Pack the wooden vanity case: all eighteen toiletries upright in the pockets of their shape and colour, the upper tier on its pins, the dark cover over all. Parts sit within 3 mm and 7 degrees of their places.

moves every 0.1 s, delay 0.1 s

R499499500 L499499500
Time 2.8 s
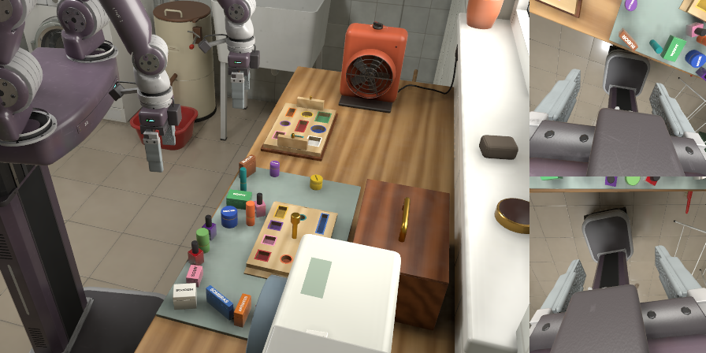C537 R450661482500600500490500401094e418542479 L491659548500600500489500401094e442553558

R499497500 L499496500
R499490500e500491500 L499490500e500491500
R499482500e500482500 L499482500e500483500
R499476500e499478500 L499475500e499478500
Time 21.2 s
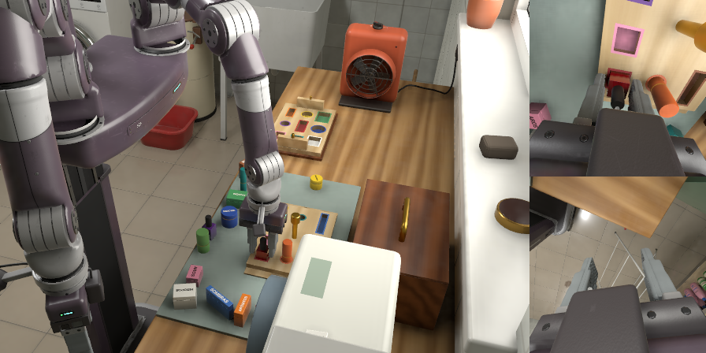C537 R437668371500600500531500405060e432546394 L505708460500600500596500472034e489586482

L477470507
L461484511
L453496512
L451504512500501500508
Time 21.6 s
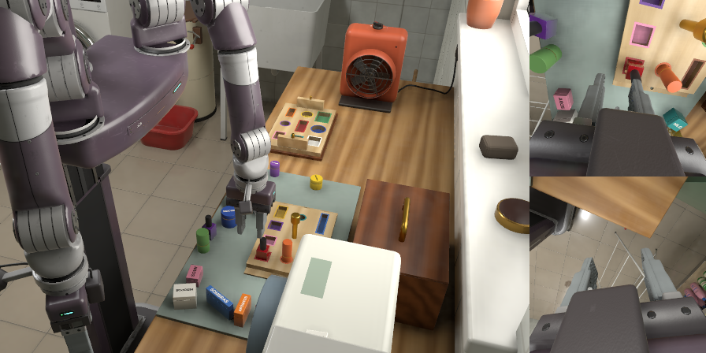C537 R437668371500600500531500405060e432546394 L496696462500600500596500473034e483573483

L454507512
L459506512
L467505510
L476504507
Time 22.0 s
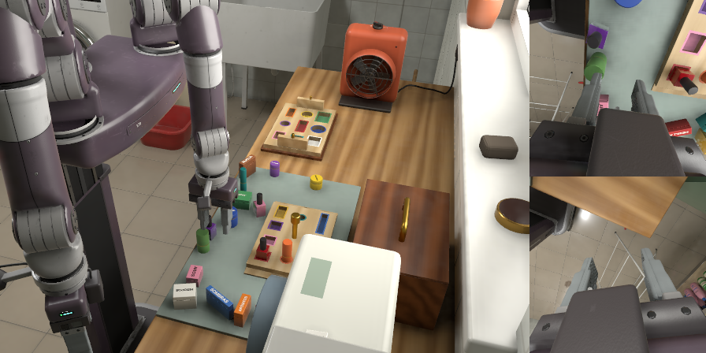C537 R437668371500600500531500405060e432546394 L477698466501600500596499472042e472572479

L487502504
hold
hold
hold
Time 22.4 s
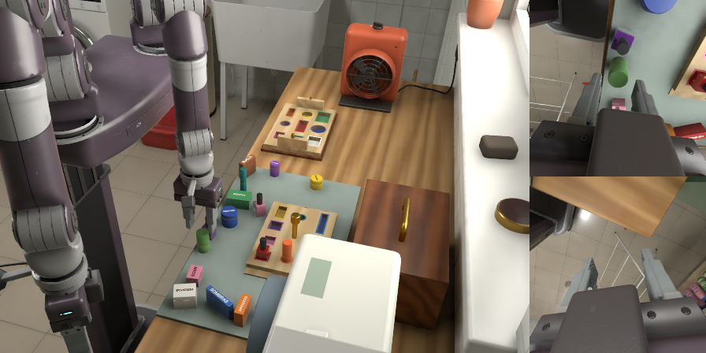C537 R437668371500600500531500405060e432546394 L470699468500600500596500472042e467573478

hold
L499509501
L499518501
L500520502
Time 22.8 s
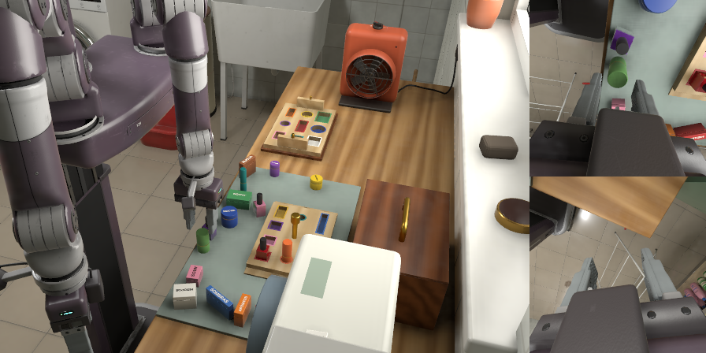C537 R437668371500600500531500405060e432546394 L471701468500600500596500472042e468574477

L500516501
L500509501
hold
hold
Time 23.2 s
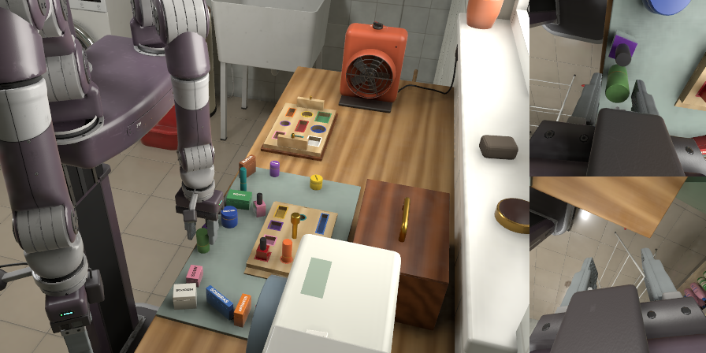C537 R437668371500600500531500405060e432546394 L471708468500600500596500472042e468581476

L499499501500500500460
L499500501500500500460
L499500501500500500470
Re500500499 Le498501504
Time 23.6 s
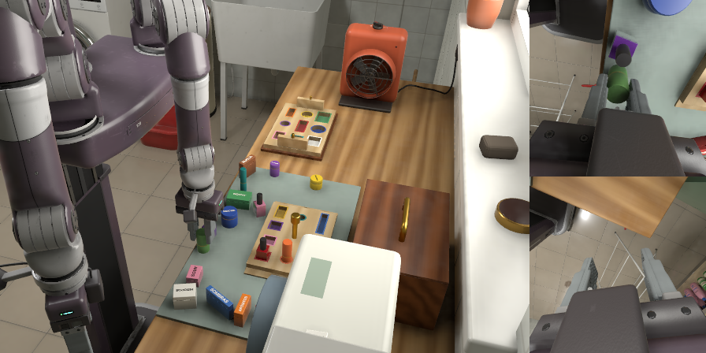C537 R437668371500600500531500405060e432546394 L471708468500600500596500472027e468581476

hold
hold
hold
L500490502e498492505
